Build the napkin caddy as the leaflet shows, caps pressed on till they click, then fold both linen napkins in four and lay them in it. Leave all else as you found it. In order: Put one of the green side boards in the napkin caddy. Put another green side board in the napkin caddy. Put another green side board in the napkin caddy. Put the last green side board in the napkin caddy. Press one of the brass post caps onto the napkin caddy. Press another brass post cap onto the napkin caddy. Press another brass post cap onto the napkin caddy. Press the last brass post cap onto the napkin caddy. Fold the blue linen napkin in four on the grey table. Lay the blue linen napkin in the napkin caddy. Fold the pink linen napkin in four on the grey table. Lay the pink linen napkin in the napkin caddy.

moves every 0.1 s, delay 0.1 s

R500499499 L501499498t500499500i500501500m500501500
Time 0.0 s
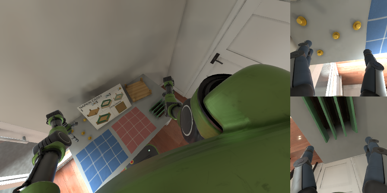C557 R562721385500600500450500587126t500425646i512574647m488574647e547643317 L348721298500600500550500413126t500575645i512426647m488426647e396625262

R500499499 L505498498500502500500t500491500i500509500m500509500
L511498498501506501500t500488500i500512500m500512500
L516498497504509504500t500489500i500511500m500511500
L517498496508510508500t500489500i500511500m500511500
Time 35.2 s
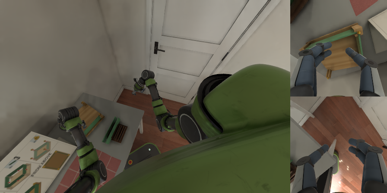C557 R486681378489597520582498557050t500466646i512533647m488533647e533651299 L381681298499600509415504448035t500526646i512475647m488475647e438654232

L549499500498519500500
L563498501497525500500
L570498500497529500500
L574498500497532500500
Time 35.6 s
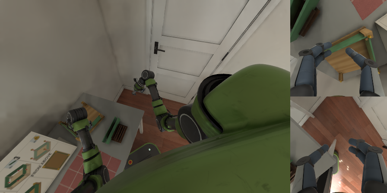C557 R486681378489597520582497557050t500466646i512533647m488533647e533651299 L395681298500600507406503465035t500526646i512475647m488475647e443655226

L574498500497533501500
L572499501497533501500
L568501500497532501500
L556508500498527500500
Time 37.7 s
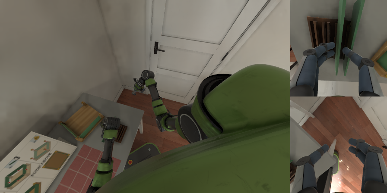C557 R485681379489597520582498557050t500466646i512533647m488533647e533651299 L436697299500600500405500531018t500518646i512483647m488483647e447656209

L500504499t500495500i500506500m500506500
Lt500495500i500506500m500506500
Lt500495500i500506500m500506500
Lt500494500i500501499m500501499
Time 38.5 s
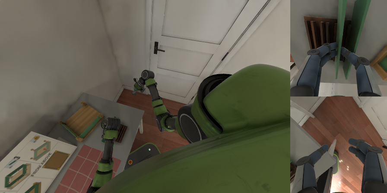C557 R485681379489597520582498557050t500466646i512533647m488533647e533651299 L436700300500600500405500531002t500509645i512490647m488491647e447656209

L500482499m500520490
L501469500500497500500
L503459500500492500500
L509459502503482500500t500480489i500520490
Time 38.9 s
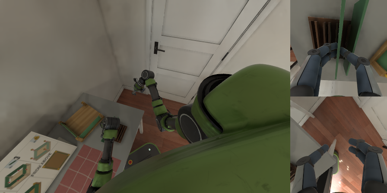C557 R485681379489597520582498557050t500466646i512533647m488533647e533651299 L436695300500600500405500531000t500508644i512491647m488491647e447656209

L515466503508474500500
L517477505518471500500
L517486506526471499500
L511493509530471496500
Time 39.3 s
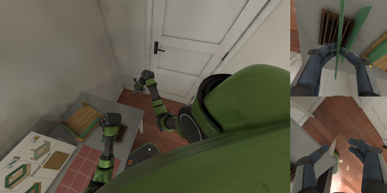C557 R485681378489597520582498557050t500466646i512533647m488533647e533651299 L440683301499600509400498506000t500508644i512491647m488491647e447656214

L505497512530470491500
L498500515528469486500
L494502517526469481500
L492504517523469478500
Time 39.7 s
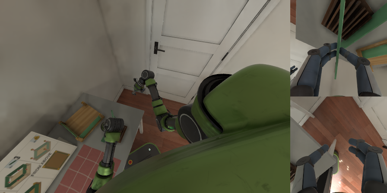C557 R485681379489597520582498557050t500466646i512533647m488533647e533651299 L442681306497591542404510472000t500508644i512491647m488491647e446656207

L491504516521469476500
L490504515518468474500
L489503514516468473500
L488503513514467473500
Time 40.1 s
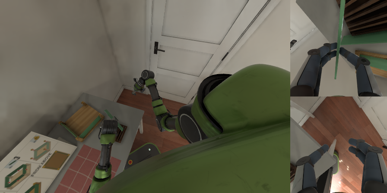C557 R485681379489597520582498557050t500466646i512533647m488533647e533651299 L439682313501577563427544447000t500508644i512491647m488491647e447655204

L488502513512467473500
L488500512510467472500
L487499511508467472500
L487499510506467471500
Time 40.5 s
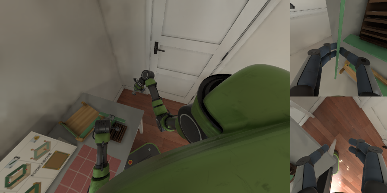C557 R485681379489597520582498557050t500466646i512533647m488533647e533651299 L435683318497567574469570435000t500508644i512491647m488491647e448655205

L486498511504466471500
L485497511502466471500
L484497511500466472500
L483496511497466472500
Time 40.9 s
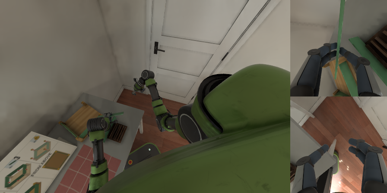C557 R485681379489597520582498557050t500466646i512533647m488533647e533651299 L430683322489565575521575438000t500508644i512491647m488491647e449656209

L482495511495466472500
L480494512493466472500t500481490m500521489
L478493513492466473500
L476491514490466474500
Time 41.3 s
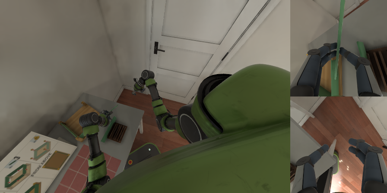C557 R485681379489597520582498557050t500466646i512533647m488533647e533651299 L424681326483573566566558453000t500508644i512491647m488491647e446656218

L473490514488466475500
L470489515485465477500
L467489515483465479500
L463487517482464481500
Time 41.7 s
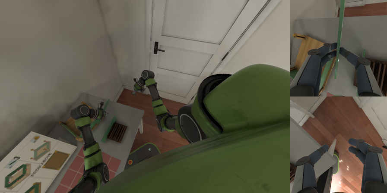C557 R485681378489597520582498557050t500466646i512533647m488533647e533651299 L415679330484586548594529480000t500508644i512491647m488491647e440654232

L460486517481464484500
L459486518478464488500
L459486518477464491500
L460488517483462494500
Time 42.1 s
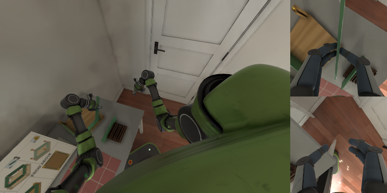C557 R485681378489597520582498557050t500466646i512533647m488533647e533651299 L402675336488597521598509517000t500508644i512491647m488491647e430648249

L462491516491459497500
L465495514497457499500
L467498512500458501500
L473504510501465501500
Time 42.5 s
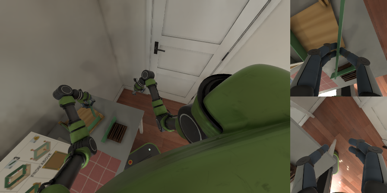C557 R486681378489597520582498557050t500466646i512533647m488533647e534651298 L389672341489599500581509559000t500508644i512491647m488491647e422641259

L479510508501473502500
L487518505500483501500
L493523502500491501500
L498522500
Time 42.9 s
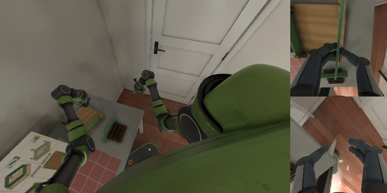C557 R486681378489597520582498557050t500466646i512533647m488533647e534651299 L381675344489599496555509583000t500508644i512491647m488491647e420640260

L500516499
hold
L500503499
hold
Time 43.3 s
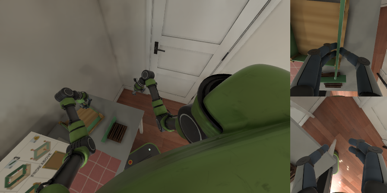C557 R486681378489597520582498557050t500466646i512533647m488533647e534651299 L380682345489599495552510585000t500508644i512491647m488491647e421640259

hold
hold
L497498497498500497500t500482491i500521490
L494498495497500495500
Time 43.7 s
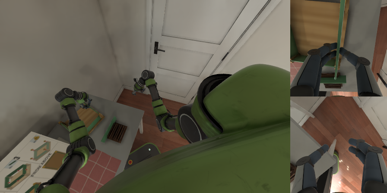C557 R486681378489597520582498557050t500466646i512533647m488533647e534651299 L380682345489599495553510585000t500508644i512491647m488491647e421640259

L493501495497501495500
L495505496498501496500
L499508497
L501508497
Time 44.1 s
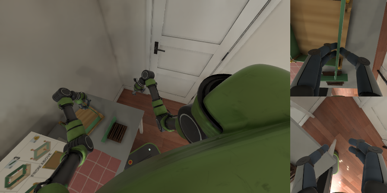C557 R486681378489597520582498557050t500466646i512533647m488533647e534651299 L378683343495600492554510584000t500508644i512491647m488491647e418639261

L502508498
L502507498
hold
L501502498
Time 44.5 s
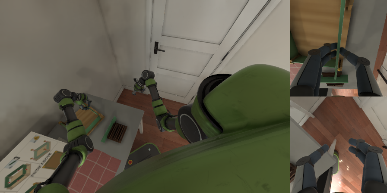C557 R486681378489597520582498557050t500466646i512533647m488533647e533651299 L378686343495600492554509584000t500508644i512491647m488491647e418639260

hold
hold
L501497498
L501491499
L500487501500500501500
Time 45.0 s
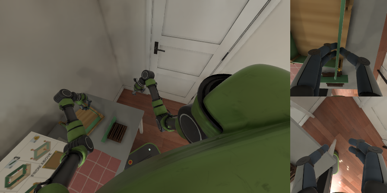C557 R486681378489597520582498557050t500466646i512533647m488533647e533651299 L378685343495600492554509584000t500508644i512491647m488491647e418639260

L498486504501499502500
L496490506502499503500
L495493508503499503500
L495496508504500503500
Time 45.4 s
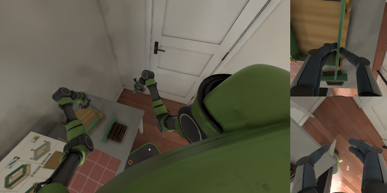C557 R486681378489597520582498557050t500466646i512533647m488533647e534651299 L378682344493600493553510584000t500508644i512491647m488491647e418638261

L495497507503500503500
L497498504502500502500
L499499502
hold
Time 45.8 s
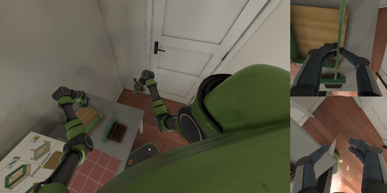C557 R486681378489597520582498557050t500466646i512533647m488533647e534651299 L376681347490599496553509585000t500508644i512491647m488491647e418638262

Lt500482491i500521488m500522488
L500499499
hold
hold
